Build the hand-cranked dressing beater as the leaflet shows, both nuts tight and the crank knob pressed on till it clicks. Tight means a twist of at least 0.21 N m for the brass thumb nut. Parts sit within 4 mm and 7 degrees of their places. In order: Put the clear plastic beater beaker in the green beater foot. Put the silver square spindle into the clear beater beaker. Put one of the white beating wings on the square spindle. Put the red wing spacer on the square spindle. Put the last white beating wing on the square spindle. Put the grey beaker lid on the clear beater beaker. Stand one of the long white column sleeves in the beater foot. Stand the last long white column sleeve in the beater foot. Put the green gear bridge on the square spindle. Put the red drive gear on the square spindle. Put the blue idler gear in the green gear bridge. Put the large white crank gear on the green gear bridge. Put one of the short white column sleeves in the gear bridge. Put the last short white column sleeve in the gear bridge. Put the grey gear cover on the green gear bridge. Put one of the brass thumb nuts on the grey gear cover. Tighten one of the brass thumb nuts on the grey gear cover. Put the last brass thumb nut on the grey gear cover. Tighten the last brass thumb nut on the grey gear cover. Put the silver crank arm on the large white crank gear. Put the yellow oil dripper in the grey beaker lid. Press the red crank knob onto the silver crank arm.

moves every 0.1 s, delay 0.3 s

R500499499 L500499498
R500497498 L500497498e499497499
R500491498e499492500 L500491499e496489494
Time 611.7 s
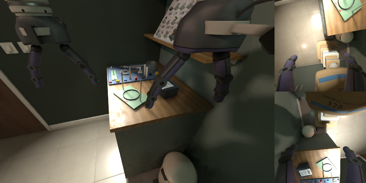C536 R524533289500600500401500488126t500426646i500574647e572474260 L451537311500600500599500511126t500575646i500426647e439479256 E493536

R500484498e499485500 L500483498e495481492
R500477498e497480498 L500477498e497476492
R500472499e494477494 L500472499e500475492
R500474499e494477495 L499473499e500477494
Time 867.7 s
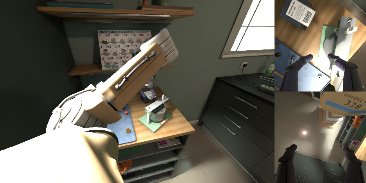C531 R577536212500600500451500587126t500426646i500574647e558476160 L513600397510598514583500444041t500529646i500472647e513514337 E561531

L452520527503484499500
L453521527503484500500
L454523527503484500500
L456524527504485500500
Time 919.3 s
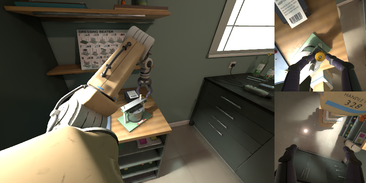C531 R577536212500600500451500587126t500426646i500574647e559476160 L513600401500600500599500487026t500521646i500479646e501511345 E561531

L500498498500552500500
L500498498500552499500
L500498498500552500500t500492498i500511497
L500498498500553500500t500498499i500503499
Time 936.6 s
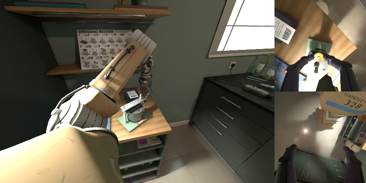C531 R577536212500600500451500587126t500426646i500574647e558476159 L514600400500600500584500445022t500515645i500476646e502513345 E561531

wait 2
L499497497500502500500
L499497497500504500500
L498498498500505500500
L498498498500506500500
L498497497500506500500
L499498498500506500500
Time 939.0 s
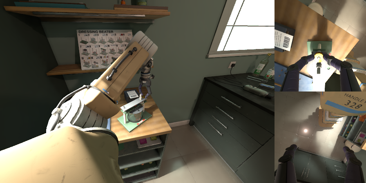C531 R577536212500600500451500587126t500426646i500574647e558476160 L514600401501600500569500428022t500516645i500477646e503515345 E561531

L498497498500503500500e498499501
Le499501501
L498498498500502500500
L498498498500503500500
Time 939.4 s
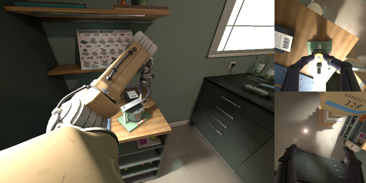C531 R577536212500600500451500587126t500426646i500574647e558476159 L514600400501600500567500426022t500516645i500477646e502514345 E561531

L498497498500505500500
L498497498500506500500
L498498498500506500500
L498498498500506501500
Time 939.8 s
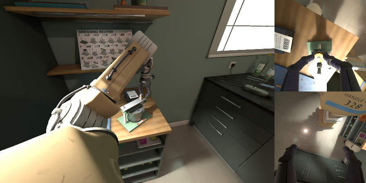C531 R577536212500600500451500587126t500426646i500574647e558476159 L514600400501600500564499423022t500516645i500477646e503515345 E561531

L498497498500506501500
L498498498500506500500
L498498498501505500500
L498497498500504500500
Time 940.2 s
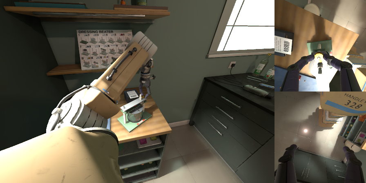C531 R577536212500600500451500587126t500426646i500574647e558476159 L514600400500600500558500419022t500516645i500477646e503515346 E561531

L498498498500503500500
L498498499500503500500
L498497499500503500500
hold
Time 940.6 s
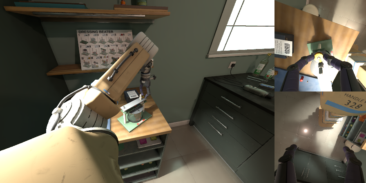C531 R577536212500600500451500587126t500426646i500574647e558476160 L514600400500600500553500415022t500516645i500477646e503515346 E561531

L499498499500502500500
L499498499500503500500
L499497499501503500500
L499498499501503500500
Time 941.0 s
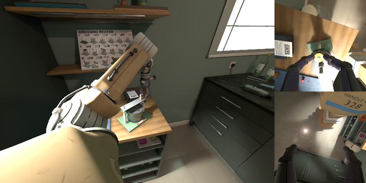C531 R577536213500600500451500587126t500426646i500574647e559476160 L514600400501600500551499414022t500516645i500477646e503516346 E561531

hold
L499497499500503500500
L499497499500505500500
L499498499500505500500
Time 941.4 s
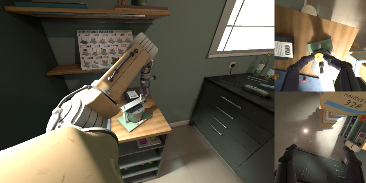C531 R577536213500600500451500587126t500426646i500574647e559476160 L514600400500600500548500412022t500516645i500477646e504516346 E561531

L498498499500504500500
L496498497500503500500
L496497497500502500500
L496497497500502500500
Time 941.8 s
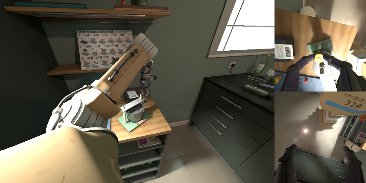C531 R577536212500600500451500587126t500426646i500574647e558476159 L514600401500600500543500410020t500515645i500478645e503516346 E561531

L496498497500502501500
L496498497500503501500
L499498498500500500500
hold
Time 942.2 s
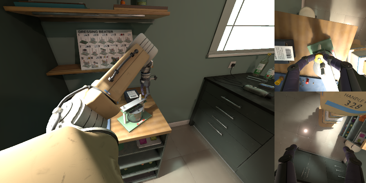C531 R576536212500600500451500587126t500426646i500574647e558476159 L514600400501600500540500408020t500516645i500479645e503516345 E561531

hold
L498498497500500500500
hold
hold
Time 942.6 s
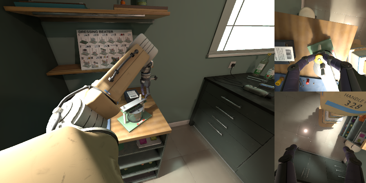C531 R576536212500600500451500587126t500426646i500574647e558476159 L514600401501600500540500408019t500515645i500479645e503516346 E561531

L499498498500500500500
hold
Lt500482490i500533481
hold
Lt500482490
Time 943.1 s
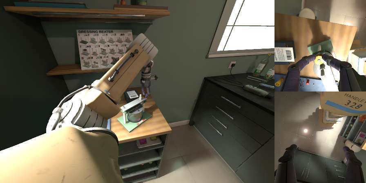C531 R576536212500600500451500587126t500426646i500574647e558476159 L515600401502600501540500408007t500507641i500483644e503516346 E561531

Lt500488493i500527486
Lt500502500i500511496
Lt500515504i500495502
Lt500518505i500491503
Lt500520505i500490503
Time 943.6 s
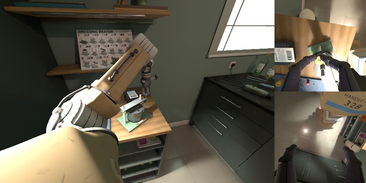C531 R576536212500600500451500587126t500426646i500574647e558476159 L515600401502600501540500408008t500508642i500483644e503516346 E561531

Li500492502
Lt500502500i500497501
Lt500498500i500501500
hold
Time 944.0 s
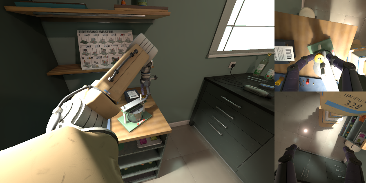C531 R577536212500600500451500587126t500426646i500574647e559476160 L515600401501600500540500409037t500528647i500474647e504517346 E561531

hold
Lt500499500
hold
Lt500500499i500499500
L496499498
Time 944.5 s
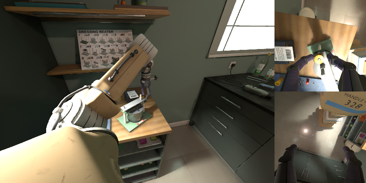C531 R577536212500600500451500587126t500426646i500574647e559476160 L515600401501600500541500409035t500526647i500475647e503517346 E561531

L492499497500500501500t500501500
L493498497
L496498497500500501500
hold
hold
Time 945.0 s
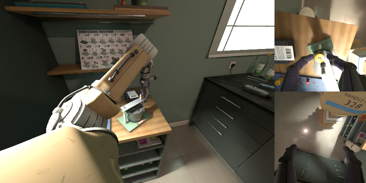C531 R577536212500600500451500587126t500426646i500574647e559476160 L513600401500600500540500409036t500526646i500474647e504516346 E561531

L501499499t500499500i500501500
L501499499500497500500
L500499499500483500500
L500499498501471500500t500495500i500506500
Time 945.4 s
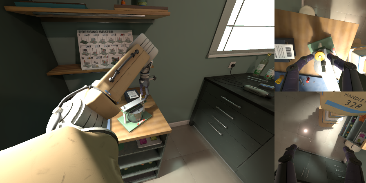C531 R577536212500600500451500587126t500426646i500574647e559476160 L512600400500600500540500409036t500527646i500474647e504517346 E561531

L499498498501477500500t500495500
Lt500495500i500506500
L499498498500499500500t500495500i500501500
Lt500489496i500518493
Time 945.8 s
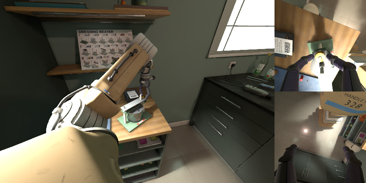C531 R577536212500600500451500587126t500426646i500574647e559476160 L513601401500600500564500423030t500524646i500477647e503515345 E561531

Lt500478490i500534483
Lt500470484i500545473
L499498498i500543474
Li500543474
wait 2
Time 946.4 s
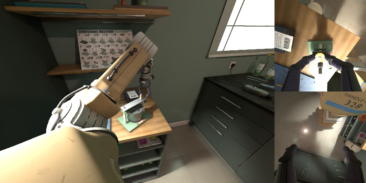C531 R577536212500600500451500587126t500426646i500574647e559476159 L513601401500600500566500425022t500519645i500480646e503515345 E561531

L499498498500501500500
L499498498500504500500
L498497497500505500500
L498497498500506500500t500474487i500540478
L499498498500506500500t500471485i500543474
L499498498500506500500
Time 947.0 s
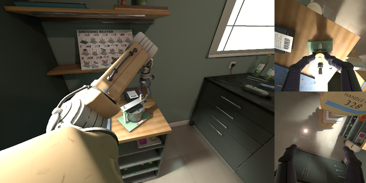C531 R577536212500600500451500587126t500426646i500574647e559476159 L513601401500600500564500423022t500519645i500480646e503515345 E561531

L499498498500506500500
L499498498500506500500
L499497498500506500500
L499497498500506500500
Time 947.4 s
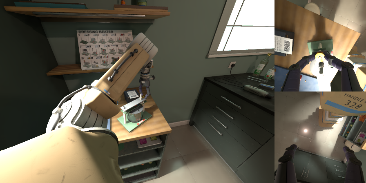C531 R577536212500600500451500587126t500426646i500574647e559476160 L513601401500600500557500418022t500519645i500480646e503516346 E561531

L499498498500505500500
L499498498500504500500
L499498499501503500500
L500498499501503500500
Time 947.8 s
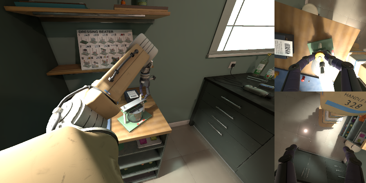C531 R577536212500600500451500587126t500426646i500574647e559476159 L513601401500600500550500413022t500519645i500480646e504517346 E561531

hold
L499498498500502500500
L499498498500503500500
L499498498500503500500
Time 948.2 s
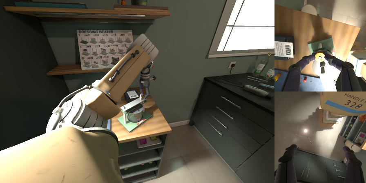C531 R577536212500600500451500587126t500426646i500574647e559476160 L513601401499600501547501412022t500519645i500480646e504517346 E561531

L499497498500503500500
hold
L499498498500503500500
hold
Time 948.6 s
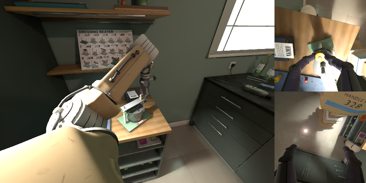C531 R577536213500600500451500587126t500426646i500574647e559476160 L513601401500600500545501410022t500519645i500480646e504517346 E561531

L499498498500503499500
hold
L499498498500499501500
hold
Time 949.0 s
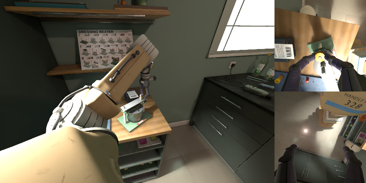C531 R577536212500600500451500587126t500426646i500574647e559476160 L513601401500600500542500409022t500519645i500480646e504517346 E561531

hold
hold
hold
Lt500485494i500524491
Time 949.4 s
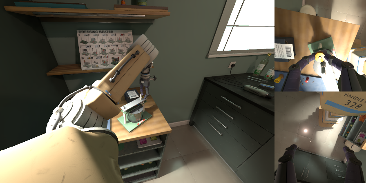C531 R577536212500600500451500587126t500426646i500574647e559476160 L513601401499600500543501410023t500519645i500480646e504517346 E561531

Lt500499500i500501500
Lt500502500i500498500
Lt500504500i500496500
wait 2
Lt500501500
Lt500501500
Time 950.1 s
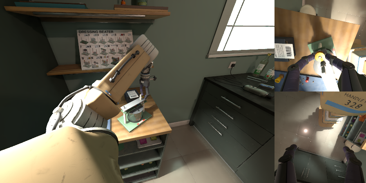C531 R577536212500600500451500587126t500426646i500574647e559476160 L513601401499600500542500409031t500523646i500476647e504517346 E561531

Lt500501500
Lt500501500
Lt500501500
hold
hold
Lt500502500i500498500
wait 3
L499492497
L496481495
L486475488t500502500i500498500
